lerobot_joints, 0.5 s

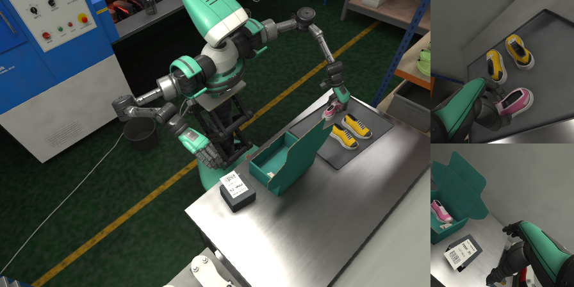R joints 103 104 -71 117 97 -64 5, 421 -420 1203, 25 4 -97, 95 18 25, 96, tips 15 -12 123, 21 106 124, 4 106 125, -13 107 122, -28 104 102. L joints 109 71 -118 102 76 -56 39, 503 343 944, -21 0 -98, -98 -4 21, 33, tips 15 -21 124, 24 -68 125, 7 -70 126, -10 -40 66, -21 -39 59. Torso joints 298. Base. Camera 941 -730 2065, -50 34 -79, 66 74 -10
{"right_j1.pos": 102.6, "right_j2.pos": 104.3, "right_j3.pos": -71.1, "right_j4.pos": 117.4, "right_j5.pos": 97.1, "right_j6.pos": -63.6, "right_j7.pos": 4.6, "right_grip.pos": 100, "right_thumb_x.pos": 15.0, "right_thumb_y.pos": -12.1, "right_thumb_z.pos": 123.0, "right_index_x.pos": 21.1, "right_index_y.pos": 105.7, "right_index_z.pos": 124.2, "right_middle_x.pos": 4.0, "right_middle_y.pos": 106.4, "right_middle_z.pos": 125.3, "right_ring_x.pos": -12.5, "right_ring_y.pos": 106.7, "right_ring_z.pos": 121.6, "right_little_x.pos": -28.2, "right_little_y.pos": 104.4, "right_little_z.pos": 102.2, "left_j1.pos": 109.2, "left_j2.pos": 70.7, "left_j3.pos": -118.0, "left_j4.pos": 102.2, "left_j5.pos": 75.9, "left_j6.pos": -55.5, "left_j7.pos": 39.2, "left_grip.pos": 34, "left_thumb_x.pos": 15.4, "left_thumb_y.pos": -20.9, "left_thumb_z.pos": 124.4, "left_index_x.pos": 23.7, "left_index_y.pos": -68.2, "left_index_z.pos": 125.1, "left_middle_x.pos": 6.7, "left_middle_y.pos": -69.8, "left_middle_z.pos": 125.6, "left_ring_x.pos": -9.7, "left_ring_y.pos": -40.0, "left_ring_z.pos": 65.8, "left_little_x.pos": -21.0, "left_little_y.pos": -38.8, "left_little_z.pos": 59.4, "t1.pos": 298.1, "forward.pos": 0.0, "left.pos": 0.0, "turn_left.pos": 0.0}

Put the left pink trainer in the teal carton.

{"right_j1.pos": 102.7, "right_j2.pos": 104.3, "right_j3.pos": -71.0, "right_j4.pos": 117.3, "right_j5.pos": 97.2, "right_j6.pos": -63.8, "right_j7.pos": 4.6, "right_grip.pos": 100, "right_thumb_x.pos": 14.9, "right_thumb_y.pos": -12.0, "right_thumb_z.pos": 123.1, "right_index_x.pos": 21.1, "right_index_y.pos": 105.6, "right_index_z.pos": 124.3, "right_middle_x.pos": 3.9, "right_middle_y.pos": 106.3, "right_middle_z.pos": 125.3, "right_ring_x.pos": -12.6, "right_ring_y.pos": 106.7, "right_ring_z.pos": 121.6, "right_little_x.pos": -28.2, "right_little_y.pos": 104.3, "right_little_z.pos": 102.2, "left_j1.pos": 112.6, "left_j2.pos": 70.8, "left_j3.pos": -119.8, "left_j4.pos": 102.7, "left_j5.pos": 77.4, "left_j6.pos": -56.6, "left_j7.pos": 38.8, "left_grip.pos": 15, "left_thumb_x.pos": 16.4, "left_thumb_y.pos": -42.2, "left_thumb_z.pos": 119.2, "left_index_x.pos": 22.2, "left_index_y.pos": -58.2, "left_index_z.pos": 123.2, "left_middle_x.pos": 6.0, "left_middle_y.pos": -58.1, "left_middle_z.pos": 121.7, "left_ring_x.pos": -9.7, "left_ring_y.pos": -40.0, "left_ring_z.pos": 60.6, "left_little_x.pos": -20.1, "left_little_y.pos": -39.7, "left_little_z.pos": 54.6, "t1.pos": 297.1, "forward.pos": 0.0, "left.pos": 0.1, "turn_left.pos": 0.0}
